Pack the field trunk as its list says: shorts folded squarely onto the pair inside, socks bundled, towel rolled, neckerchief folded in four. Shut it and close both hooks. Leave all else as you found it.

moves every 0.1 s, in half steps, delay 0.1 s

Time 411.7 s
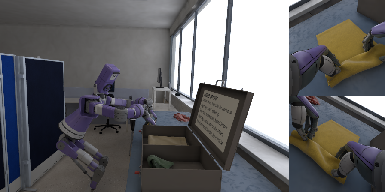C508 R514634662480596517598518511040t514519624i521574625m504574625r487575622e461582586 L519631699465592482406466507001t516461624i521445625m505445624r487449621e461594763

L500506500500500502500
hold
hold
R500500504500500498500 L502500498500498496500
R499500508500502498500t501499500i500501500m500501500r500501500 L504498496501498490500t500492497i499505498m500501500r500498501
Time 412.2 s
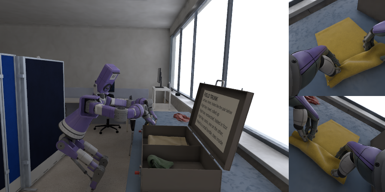C508 R514634662480596517598518511040t514519624i521574625m504574625r487575622e461582586 L519632699464591482407465507001t516461624i522445625m505445624r487449621e461594762

R500500506500502498500 L504498496501498484500t500499500i499499500m499498501r500494501
R502498502500500498500 L504498500501500482500t499504500i500496500m499496501r500492500
R502498500500500496500 L504500500501500484500t500508501i500493500m500493501r500492500
R502496500t500499500i500501500m500501500r500501500 L504500500501500486500t500506500i500496500m500497500r500496500
R500498500500500498500 L504500500501500488500t500507500i500494500m500495500r500494500
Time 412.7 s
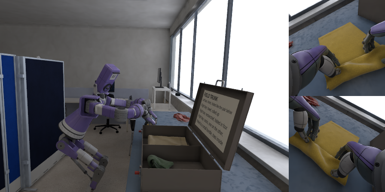C508 R514634663483597517598516511042t515519624i521575625m504575625r487576622e461583586 L521632698477596482403477506012t515466624i521440625m504439625r487440622e460595765

R502498500t500498500m500501500 L506498500501500490500t500502500i500498500m500498500r500497500
R502498500500500498500i500501500 L506498500501500492500t500505500i500495500m500494500r500494500
R502498500m500501500r500501500 L506500500499500492500t500502500i500497500m500497500r500497500
R502498500500500498500 L506500500498500494500t500505500i500495500m500495500r500495500
R502496500500500496500 L504498500500500494500t500502500i500498500m500498500r500497500
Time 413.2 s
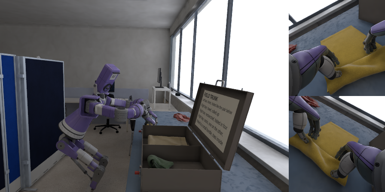C508 R515633663484597517598514511045t515517624i521576625m504577625r487577622e461582586 L522632698485597482401486506023t515472624i521434625m504434625r487434622e459596766

R498490500499500492500 L500492500501500488500t500504500i500496500m500496500r500496500
R494482500499500486500 L496484500501500484500
R494478500501500484500e493488489 L494480500501500484500t500504500i500496500m500497500r500497500
R494478500501500484500 L494480500501500484500m500498500
R494480500501500484500 L494482500499500486500t500503500i500497500m500497500r500497500
